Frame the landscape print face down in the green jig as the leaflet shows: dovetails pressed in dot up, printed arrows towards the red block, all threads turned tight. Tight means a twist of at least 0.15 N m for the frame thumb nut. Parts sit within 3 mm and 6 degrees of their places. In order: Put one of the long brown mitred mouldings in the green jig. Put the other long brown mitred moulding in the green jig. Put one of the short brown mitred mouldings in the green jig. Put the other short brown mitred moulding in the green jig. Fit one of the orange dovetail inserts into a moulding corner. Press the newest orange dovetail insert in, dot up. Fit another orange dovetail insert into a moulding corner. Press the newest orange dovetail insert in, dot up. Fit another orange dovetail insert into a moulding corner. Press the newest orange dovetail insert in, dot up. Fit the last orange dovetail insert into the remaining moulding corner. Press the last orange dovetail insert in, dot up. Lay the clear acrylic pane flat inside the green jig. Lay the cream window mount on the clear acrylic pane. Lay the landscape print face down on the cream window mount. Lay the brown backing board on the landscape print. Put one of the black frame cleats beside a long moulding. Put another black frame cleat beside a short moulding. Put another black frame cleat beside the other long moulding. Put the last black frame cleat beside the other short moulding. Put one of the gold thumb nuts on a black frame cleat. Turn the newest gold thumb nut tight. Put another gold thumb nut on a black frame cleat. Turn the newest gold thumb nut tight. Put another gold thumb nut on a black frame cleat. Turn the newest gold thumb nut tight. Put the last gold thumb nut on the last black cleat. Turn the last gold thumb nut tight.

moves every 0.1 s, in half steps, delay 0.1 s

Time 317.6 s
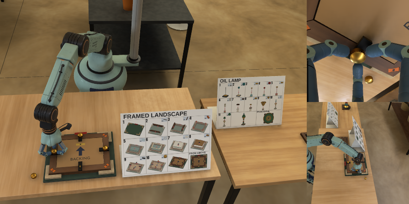C542 R409791478500600500532500405030t500477633i520511632m480511633e429692555

R500500500501384501500
R500500500500384500500
R500500500500384500500
R500500500500384500500
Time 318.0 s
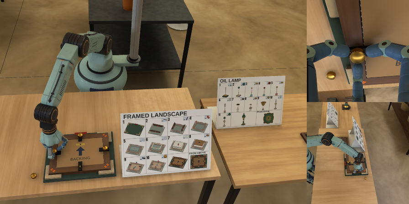C542 R409791478500600501593500463030t500477633i520511632m480511633e429692555

R500500500500384500500
R500500500500384500500
R500500500500384500500
R501500501500398500500t500506500i496498500m504498500
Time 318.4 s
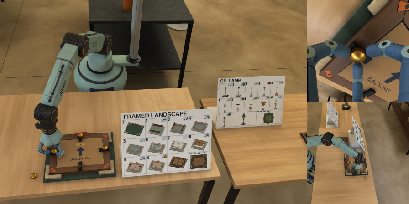C542 R409791478500600501587500549030t500477633i520511632m480511633e429692555

R500500500500420500500
R500500500500450500500i496498500m504498500
R500502500500478500500t500500499i498499499m502499499
Rt500504496i493496495m507496494
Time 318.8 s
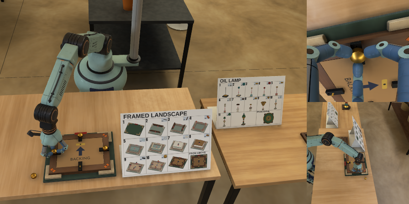C542 R409791478500600501552499585022t500481633i516510633m483510633e429692555

Rt500509493i488493491m513493490
Rt500508495i490494493m511494493
R500498500t500505498i494496496m507496496
R500498500499504499500
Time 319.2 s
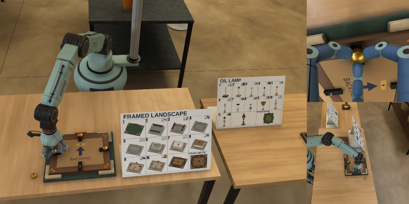C542 R409791478500600501551499586019t500482631i515509631m485509631e429693555

R500498500499518499500
R500498500500536500500t500504497m506496496
R500498500501566501500i494497496
R500498500500594500500i495498497m505497497
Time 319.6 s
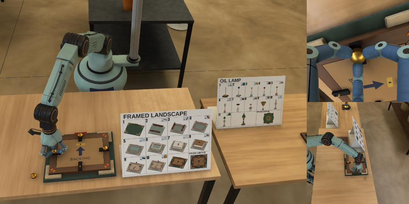C542 R409791478500600501568499574019t500482632i515508631m485509631e429692555

R500500500500606500500m506496496
R499500501500608500500t500505497i493496496m507495496
R500498500500610500500t500506496i491495494m508495494
R500498500500608500500t500507496m509494494
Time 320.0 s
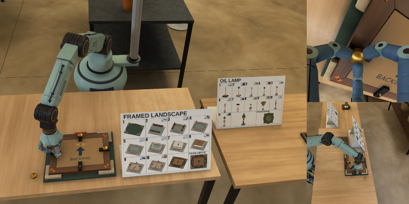C542 R409791478500600500600500503019t500482631i515508631m485509631e429692555

R500500500500608500500
R500500500500608500500
R500500500500610500500
R500500500501610499500
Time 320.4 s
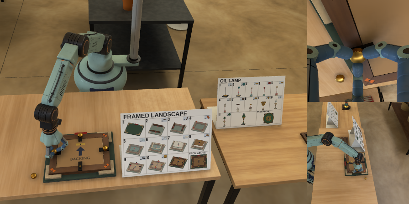C542 R409791478500600500570500429019t500482631i515508631m485509631e429692555

R500500500501608499500
R500500500500606500500
R501500501500608500500
R501500501500608500500
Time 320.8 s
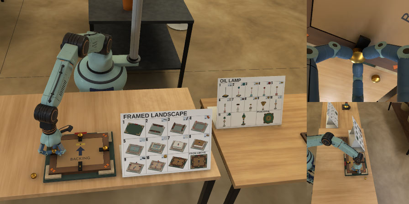C542 R409791478500600501496501400019t500482631i515508631m485509631e429692555

R500500500500610500500
R500500500500608500500
R500500500500608500500
R500500500500608500500
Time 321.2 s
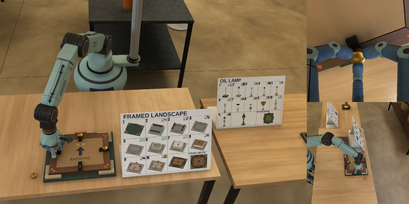C542 R409791478500600501424500436019t500482631i515508631m485509631e429692555

R500500500500608500500
R500500500500610500500
R500500500500610500500
R500500500500608500500
